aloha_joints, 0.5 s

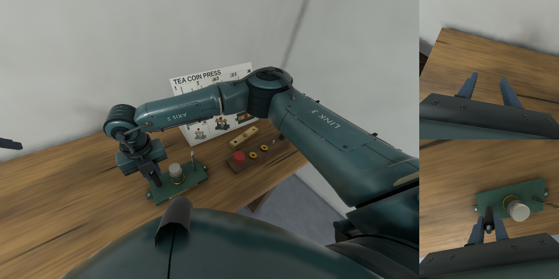R joints 92 -5 -98 88 -88 82 -107, 362 117 106, 0 0 -100, 34 -94 0, 21. L joints 123 95 -116 114 -112 70 42, 450 497 206, 55 19 -81, 34 -94 1, 50. Torso joints 370. Base. Head -11 46. Camera 108 -15 499, 68 -13 -72, -18 -98 0
[2.153, 1.653, -2.021, 1.988, -1.960, 1.226, 0.736, 0.46, 1.607, -0.092, -1.704, 1.537, -1.531, 1.436, -1.864, 0.19, 0.370, 0.000, 0.000, 0.000, -0.184, 0.805]

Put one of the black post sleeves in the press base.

[2.153, 1.653, -2.021, 1.988, -1.960, 1.226, 0.736, 0.46, 1.581, -0.096, -1.730, 1.531, -1.556, 1.412, -1.862, 0.00, 0.370, 0.000, 0.000, 0.000, -0.183, 0.804]
